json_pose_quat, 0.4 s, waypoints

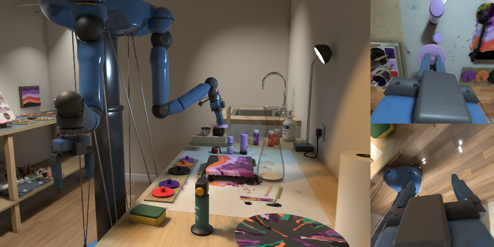R 363 -499 132, 0 0 -100, 1 -100 0, 94. L 297 462 174, 26 8 -96, 30 -95 0, 16. Base. Camera 1138 -967 426, -60 78 -15, 79 61 -1
{"right": {"position": [0.363, -0.499, 0.132], "rotation": [0.001, -1.000, -0.003, -0.001], "gripper": 0.094}, "left": {"position": [0.297, 0.462, 0.174], "rotation": [0.019, -0.979, -0.151, -0.134], "gripper": 0.016}, "base": [0.000, 0.000, 0.000]}

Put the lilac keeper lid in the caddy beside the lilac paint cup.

{"left": {"position": [0.203, 0.579, 0.186], "rotation": [0.048, -0.929, -0.345, -0.122], "gripper": 0.000}}
